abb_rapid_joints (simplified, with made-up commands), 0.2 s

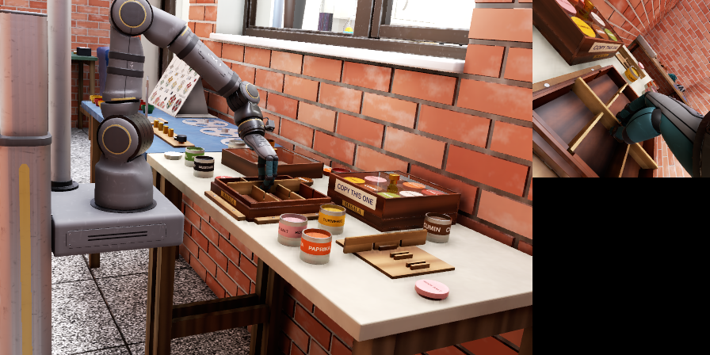R joints 36 -7 28 135 -47 54 108, 344 -148 837, -1 -5 -100, 6 -100 5, 0, tips 13 33 104, 18 46 105, 4 45 105. Torso joints 400. Base. Camera -254 -1258 1175, 46 85 -25, 89 -45 9
MoveAbsJ [35.7,-7.4,27.6,134.9,-46.6,53.7,107.7], v10, fine, tool0;
g_MoveTo 0.2;
Set_thumb [13.4,32.9,104.3];
Set_index [18.0,45.9,105.0];
Set_middle [3.8,45.5,105.3];
Set_torso [400.2];
Set_base [0.0,0.0,0.0];

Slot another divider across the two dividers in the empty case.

MoveAbsJ [35.9,-6.0,27.8,135.8,-48.3,52.2,110.2], v40, fine, tool0;
g_MoveTo 0.0;
Set_thumb [14.9,45.2,100.6];
Set_index [17.5,39.7,102.8];
Set_middle [3.8,40.7,103.7];
